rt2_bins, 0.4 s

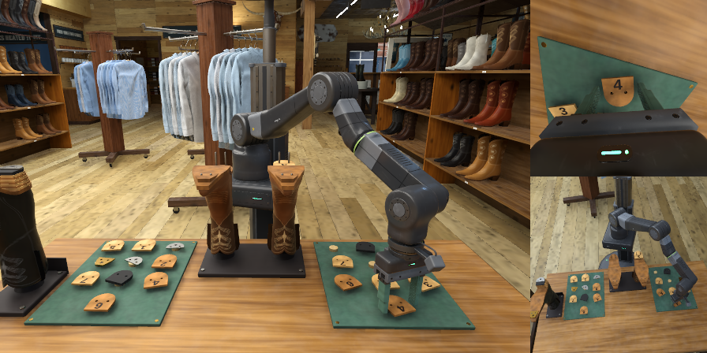R 554 511 731, -1 0 -100, 60 -80 0, 69. Base. Camera 1266 435 1209, -92 -29 -28, -30 95 -1

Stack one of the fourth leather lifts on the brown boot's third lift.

0 128 128 128 128 128 128 151 128 128 128
